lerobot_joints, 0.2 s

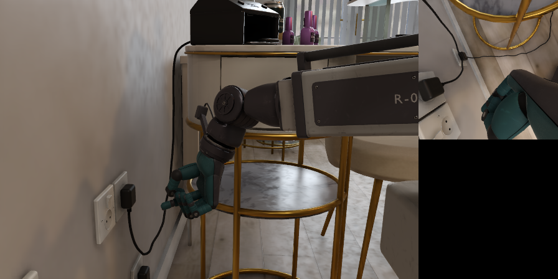R joints -55 81 12 17 -60 113, 328 532 465, -26 84 -48, 36 -37 -85, 0, tips 22 45 80, 18 50 119, 6 37 86, -9 31 78, -19 32 71. Torso joints 228. Camera -346 390 750, 97 9 -22, 9 -100 0
{"j1.pos": -55.1, "j2.pos": 81.2, "j3.pos": 11.5, "j4.pos": 16.9, "j5.pos": -59.7, "j6.pos": 112.7, "grip.pos": 0, "thumb_x.pos": 21.8, "thumb_y.pos": 44.9, "thumb_z.pos": 80.2, "index_x.pos": 17.7, "index_y.pos": 49.6, "index_z.pos": 119.2, "middle_x.pos": 6.4, "middle_y.pos": 36.7, "middle_z.pos": 86.4, "ring_x.pos": -8.9, "ring_y.pos": 31.2, "ring_z.pos": 77.9, "little_x.pos": -19.4, "little_y.pos": 31.8, "little_z.pos": 70.8, "t1.pos": 227.9}

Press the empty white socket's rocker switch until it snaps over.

{"done": true}
